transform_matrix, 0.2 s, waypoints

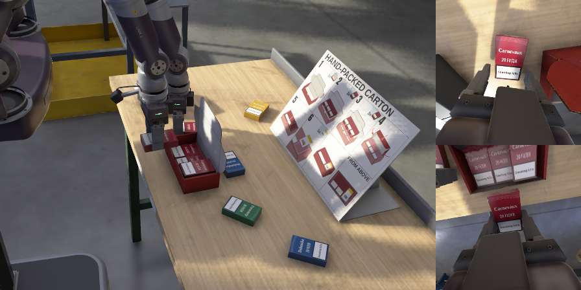R 392 -100 124, 1 0 -100, 11 -99 0, 54. L 490 80 29, 4 -1 -100, -22 -98 0, 76. Base. Camera 267 -1070 858, 23 76 -61, 97 -24 7
right matrix: 0.994 0.108 0.011 0.392 0.108 -0.994 0.001 -0.100 0.011 0.001 -1.000 0.124; gripper: 0.054
left matrix: 0.976 -0.215 0.039 0.490 -0.215 -0.977 -0.006 0.080 0.040 -0.002 -0.999 0.029; gripper: 0.076
base: 0.000 0.000 0.000

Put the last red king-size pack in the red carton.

right matrix: 0.994 0.109 0.011 0.392 0.109 -0.994 0.001 -0.100 0.011 0.000 -1.000 0.124; gripper: 0.052
left matrix: 0.976 -0.215 0.044 0.490 -0.215 -0.977 -0.008 0.080 0.044 -0.002 -0.999 0.026
